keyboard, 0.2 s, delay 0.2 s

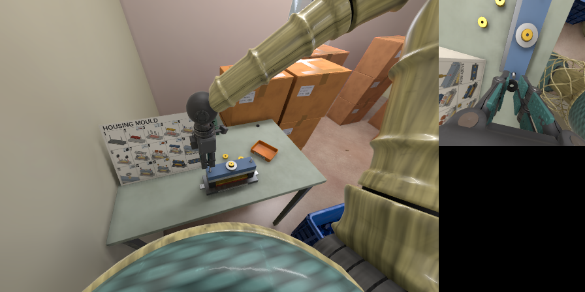R -47 445 348, 0 100 0, 27 0 -96, 19. Base. Head -13 46. Camera 624, 0 72 69, 100 0 0

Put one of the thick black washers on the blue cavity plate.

> d5 f6 w1 x8
